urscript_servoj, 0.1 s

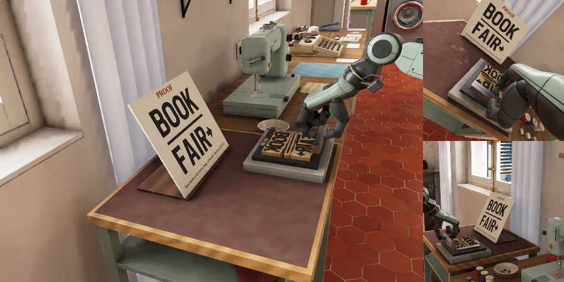R joints 29 1 104 11 -70 -17, 538 -196 71, 0 0 -100, 98 -22 0, 4, tips 22 39 128, 24 71 131, 8 53 76, -13 51 68. Torso joints 740. Base. Camera 633 657 484, 20 -88 -44, -98 -19 -6
servoj([0.5143, 0.0136, 1.8208, 0.1878, -1.2144, -0.3016])
rq_move(246)
set_thumb([0.022, 0.039, 0.128])
set_index([0.024, 0.071, 0.131])
set_middle([0.008, 0.053, 0.076])
set_ring([-0.013, 0.051, 0.068])
set_torso([0.740])
set_base([0.000, 0.000, 0.0000])

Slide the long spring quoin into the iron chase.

servoj([0.5157, 0.0196, 1.8163, 0.1940, -1.2370, -0.3192])
rq_move(255)
set_thumb([0.023, 0.045, 0.125])
set_index([0.025, 0.064, 0.127])
set_base([0.000, 0.000, 0.0003])
